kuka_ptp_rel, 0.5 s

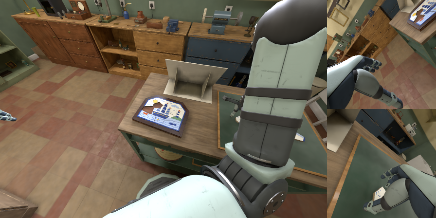R joints 147 11 -54 130 -8 15 22, 309 -529 74, 1 1 -100, 39 -92 0, 46, tips 13 -1 104, 13 79 105, 5 36 62, -8 34 55. L joints 169 71 47 100 80 -29 -88, 424 377 274, 1 0 -100, -87 50 -1, 81, tips 13 10 103, 18 -89 104, 3 -90 105, -11 -90 102. Torso joints 679. Base. Head -21 53. Camera 121 -27 565, 56 -22 -80, -37 -93 0

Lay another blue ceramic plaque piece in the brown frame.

R: PTP_REL {A1 -4.28, A2 6.40, A3 -2.30, A4 -4.57, A5 3.76, A6 -0.82, A7 9.17}
L: PTP_REL {A1 0.01, A2 0.04, A3 -0.02, A4 -0.03, A5 0.01, A6 0.01, A7 -0.06}
